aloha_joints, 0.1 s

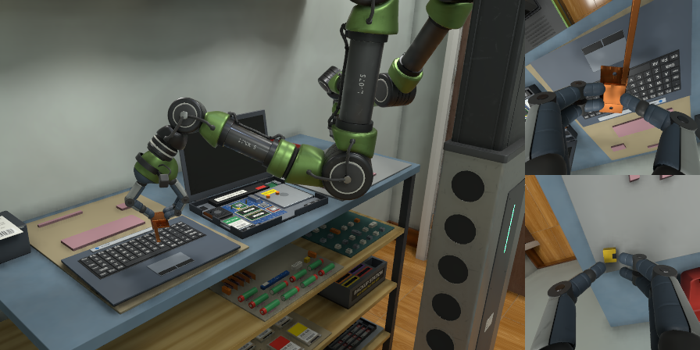R joints 23 29 63 -39 -83 -101, 581 -511 906, 0 0 -100, 17 99 0, 18, tips 0 -18 145, 12 17 147, -12 17 147. L joints 34 -4 117 -17 -76 -155, 403 471 964, 0 0 -100, 50 86 0, 19, tips 0 18 129, 12 -17 131, -12 -17 131. Torso joints 727. Base. Camera -411 1048 1441, 62 -70 -36, -74 -67 2
[0.586, -0.074, 2.034, -0.298, -1.320, -2.704, 0.15, 0.000, 0.018, 0.129, 0.012, -0.017, 0.131, -0.012, -0.017, 0.131, 0.406, 0.500, 1.099, -0.683, -1.442, -1.771, 0.14, 0.000, -0.018, 0.145, 0.012, 0.017, 0.147, -0.012, 0.017, 0.147, 0.727, 0.000, 0.000, 0.000]

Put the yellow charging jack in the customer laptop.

[0.585, -0.074, 2.035, -0.298, -1.321, -2.704, 0.03, 0.000, 0.011, 0.126, 0.012, -0.012, 0.128, -0.012, -0.012, 0.128, 0.416, 0.495, 1.058, -0.686, -1.400, -1.751, 0.14, 0.000, -0.019, 0.146, 0.012, 0.018, 0.147, -0.012, 0.017, 0.147, 0.728, 0.000, 0.000, 0.000]
